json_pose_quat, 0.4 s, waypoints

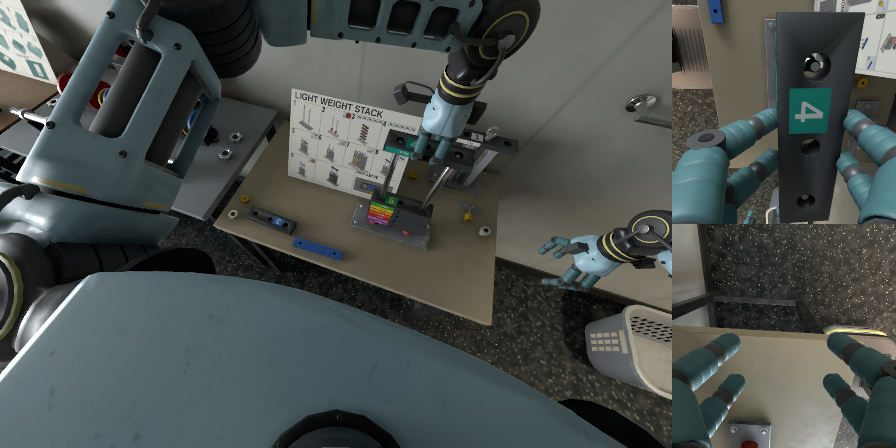R 444 -440 161, 0 0 -100, -100 -7 0, 64, tips 19 -40 131, 19 40 131, -19 40 131, -19 -41 131. L 487 -38 371, 5 0 -100, 100 0 5, 43, tips 19 50 131, 19 -9 131, -19 -9 131, -19 50 132. Base. Camera 115 19 716, 42 16 -90, 34 -94 0
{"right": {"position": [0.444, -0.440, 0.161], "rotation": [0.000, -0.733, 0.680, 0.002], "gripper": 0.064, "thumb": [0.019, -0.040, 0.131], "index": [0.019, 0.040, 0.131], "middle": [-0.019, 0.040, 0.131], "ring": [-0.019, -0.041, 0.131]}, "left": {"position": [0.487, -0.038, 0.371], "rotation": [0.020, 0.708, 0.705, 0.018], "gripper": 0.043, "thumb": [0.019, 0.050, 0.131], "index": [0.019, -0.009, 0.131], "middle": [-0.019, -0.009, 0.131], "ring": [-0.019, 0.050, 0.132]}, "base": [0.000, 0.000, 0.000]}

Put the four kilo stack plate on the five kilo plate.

{"right": {"position": [0.444, -0.440, 0.162], "index": [0.019, 0.041, 0.131], "middle": [-0.019, 0.041, 0.131], "ring": [-0.019, -0.040, 0.131]}, "left": {"position": [0.486, -0.036, 0.221], "rotation": [0.023, 0.708, 0.705, 0.023], "gripper": 0.028, "thumb": [0.019, 0.014, 0.126], "index": [0.019, 0.032, 0.099], "middle": [-0.019, 0.032, 0.098], "ring": [-0.019, -0.002, 0.120]}}
